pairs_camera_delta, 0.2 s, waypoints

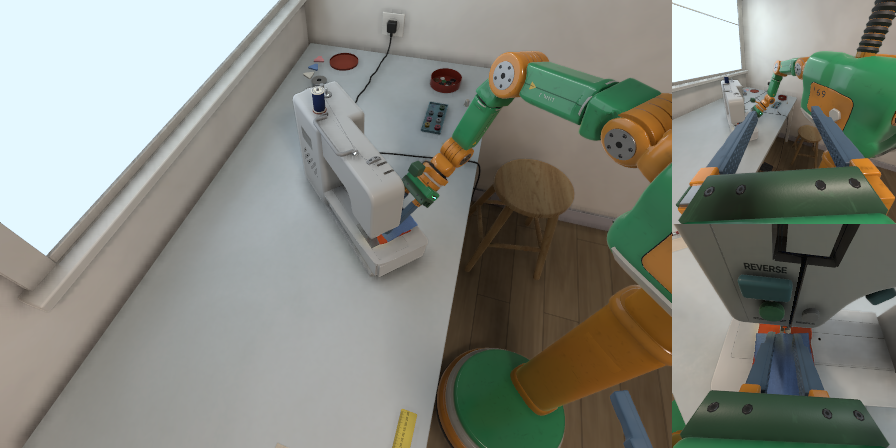R 114 -1 870, -64 68 36, -46 -71 53, 25. L 297 155 311, 6 -76 65, 97 -12 -22, 80. Camera 810, -5 -58 -81

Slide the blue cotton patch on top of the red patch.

R: position x=-9 y=+5 z=+0 rotation rx=-1.2 ry=-1.2 rz=+0.9 grip=+1 | L: position x=-2 y=+0 z=+0 rotation rx=+0.0 ry=+0.0 rz=+0.0
